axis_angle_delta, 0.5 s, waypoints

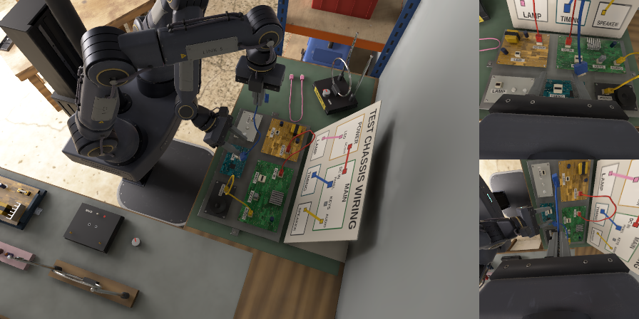R 482 -6 332, 0 -7 -100, 100 -1 0, 2. L 433 -30 97, 74 -1 -67, -1 -100 0, 49. Base. Camera 615 -510 1029, -16 41 -90, 95 31 -3

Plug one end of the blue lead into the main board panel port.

right position: 0.0 0.0 -0.1; rotation: 0.16 -0.95 0.26 0.4; gripper: 0.0
left position: 0.0 0.0 0.0; rotation: 0.71 -0.67 0.22 0.5
base: 0.0 0.0 0.0
